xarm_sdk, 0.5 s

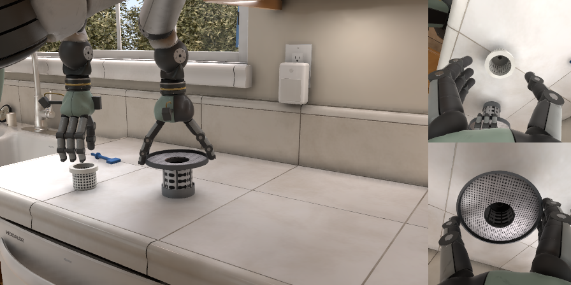R 581 27 94, 4 -1 -100, -66 75 -3, 126, tips 0 -82 141, 23 78 144, 0 81 143, -23 79 144. L 456 232 99, -1 0 -100, 81 59 0, 95, tips 0 57 145, 23 -55 147, 0 -56 146, -23 -55 147. Base. Camera -108 -718 357, 72 65 -22, 67 -74 0
right.set_servo_cartesian([580.9, 26.9, 93.6, -178.3, 1.3, -139.0])
right.set_gripper_position(850)
right.move_thumb(0.0, -82.4, 141.2)
right.move_index(23.0, 78.4, 144.4)
right.move_middle(0.0, 81.2, 143.0)
right.move_ring(-23.0, 78.7, 144.3)
left.set_servo_cartesian([455.8, 231.7, 98.5, -179.7, -0.2, 125.9])
left.set_gripper_position(639)
left.move_thumb(0.0, 56.9, 145.0)
left.move_index(23.0, -55.3, 146.8)
left.move_middle(0.0, -55.5, 146.4)
left.move_ring(-23.0, -55.3, 146.8)
base.move(0.0, 0.0, 0.0)

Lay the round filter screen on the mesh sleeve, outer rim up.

right.set_servo_cartesian([581.6, 27.0, 94.7, -178.3, 1.3, -139.0])
right.move_thumb(0.0, -87.7, 136.8)
right.move_index(23.0, 84.2, 139.9)
right.move_middle(0.0, 87.2, 138.4)
right.move_ring(-23.0, 84.3, 139.8)
left.set_servo_cartesian([455.1, 230.5, 64.6, -179.7, -0.4, 125.9])
left.set_gripper_position(480)
left.move_thumb(0.0, 44.0, 144.9)
left.move_index(23.0, -43.1, 146.8)
left.move_middle(0.0, -42.7, 146.4)
left.move_ring(-23.0, -43.1, 146.7)
base.move(0.1, 0.0, 0.0)
